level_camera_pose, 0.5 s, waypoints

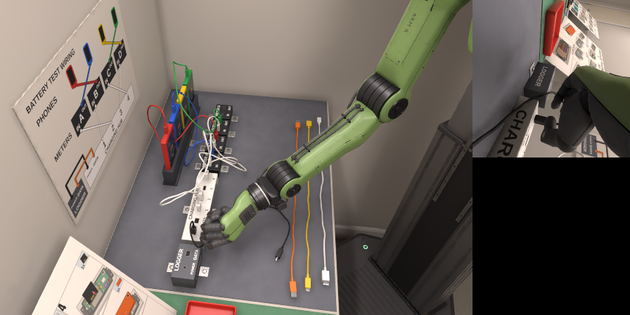R -81 765 498, -90 41 16, -20 -6 -98, 6, tips 17 32 107, 18 63 108, 6 44 74, -10 40 66. Base. Camera 824, 0 73 69, 100 0 0
R480691374410541516480494402006t500500500i500500500m500500500r500500500 B500500500

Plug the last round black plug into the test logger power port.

R483691374412545515478489403012t500495500i499503500
